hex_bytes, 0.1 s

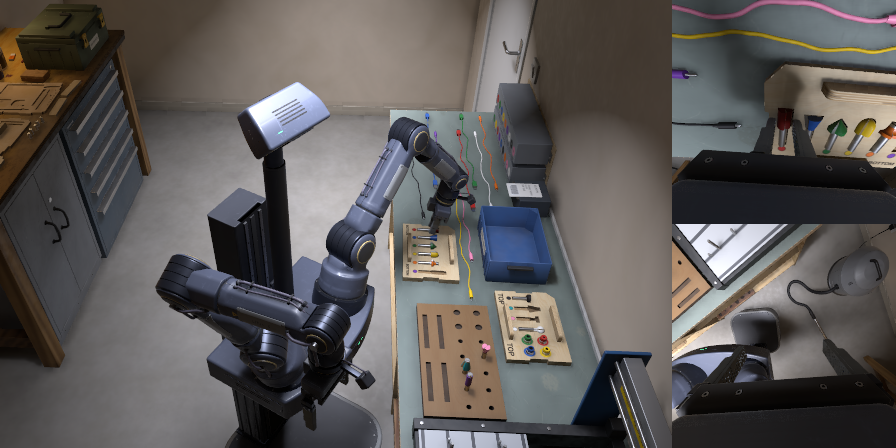R -18 1068 685, 0 100 0, -52 0 -85, 110. L 327 1393 1569, -22 98 2, -8 0 -100, 24. Base. Camera 1426, 0 66 75, 100 0 0

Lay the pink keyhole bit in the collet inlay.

8008008008008008000007FA7FF7EE800800800C7A800800800
